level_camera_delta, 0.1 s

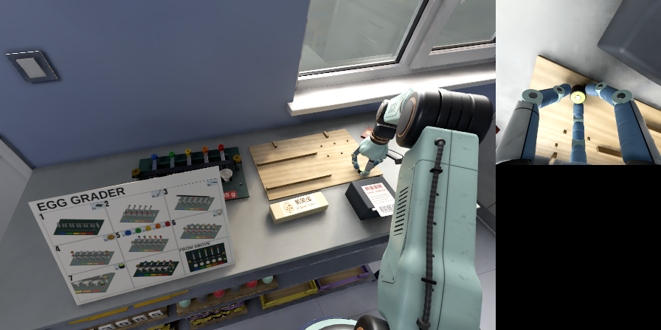R 435 677 587, 0 100 -1, -98 0 -19, 27, tips 0 -22 147, 19 11 147, -19 11 147. Base. Head -15 48. Camera 704, 0 74 67, 100 0 0

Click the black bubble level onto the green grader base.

R500501501500500500481t500503499i496498498m504497498 B500500500
